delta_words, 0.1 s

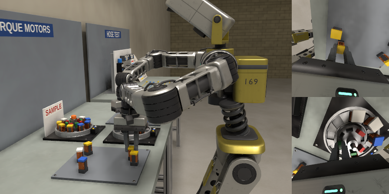R -98 373 1153, 0 100 0, 82 0 58, 9. L -58 380 908, 0 100 0, -98 0 21, 22. Base. Camera 422, 0 21 98, 100 2 0

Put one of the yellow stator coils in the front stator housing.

R down 1 open 14 L up 5 tipaway 0 close 22 B500500500
